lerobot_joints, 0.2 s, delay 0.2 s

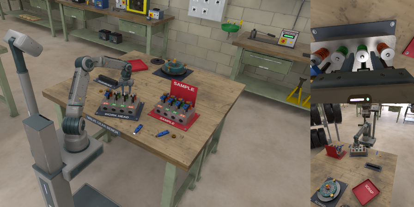R joints -30 36 -40 86 24 67 -38, 614 30 1098, -1 0 -100, 39 -92 0, 43. Torso joints 589. Base. Camera -642 -957 2050, 73 41 -55, 53 -85 6
{"j1.pos": -29.7, "j2.pos": 36.4, "j3.pos": -40.3, "j4.pos": 86.0, "j5.pos": 24.3, "j6.pos": 67.2, "j7.pos": -37.6, "grip.pos": 39, "t1.pos": 589.4, "forward.pos": 0.0, "left.pos": 0.0, "turn_left.pos": 0.0}

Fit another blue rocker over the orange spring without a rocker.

{"j1.pos": -29.7, "j2.pos": 34.9, "j3.pos": -41.1, "j4.pos": 84.0, "j5.pos": 23.2, "j6.pos": 70.6, "j7.pos": -35.5, "grip.pos": 39, "t1.pos": 589.5, "forward.pos": 0.0, "left.pos": 0.0, "turn_left.pos": 0.0}
